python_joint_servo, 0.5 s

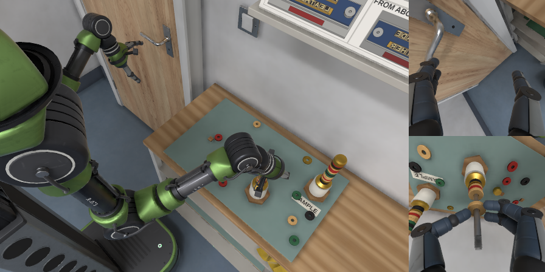R joints 28 -3 121 -10 -75 -137, 482 -406 985, 31 16 -94, -43 90 1, 19, tips 0 -18 128, 12 19 131, -12 19 131. L joints 9 0 120 18 -116 28, 530 258 997, 64 10 -76, -61 -53 -59, 126, tips 0 75 145, 12 -74 147, -12 -74 147. Torso joints 702. Base. Camera 80 -552 1775, 39 39 -83, 68 -73 -2
right.servo_j([0.481, -0.051, 2.111, -0.174, -1.313, -2.386])
right.gripper.move(0.019)
right.move_thumb(0.000, -0.018, 0.128)
right.move_index(0.012, 0.019, 0.131)
right.move_middle(-0.012, 0.019, 0.131)
left.servo_j([0.151, -0.003, 2.103, 0.312, -2.017, 0.491])
left.gripper.move(0.126)
left.move_thumb(0.000, 0.075, 0.145)
left.move_index(0.012, -0.074, 0.147)
left.move_middle(-0.012, -0.074, 0.147)
torso.move(0.702)
base.move(0.000, 0.000, 0.000)

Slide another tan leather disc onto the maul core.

right.servo_j([0.558, -0.113, 2.051, -0.023, -1.135, -2.401])
right.gripper.move(0.005)
right.move_thumb(0.000, -0.016, 0.127)
right.move_index(0.012, 0.016, 0.130)
right.move_middle(-0.012, 0.017, 0.131)
left.servo_j([0.151, -0.002, 2.101, 0.312, -2.016, 0.491])
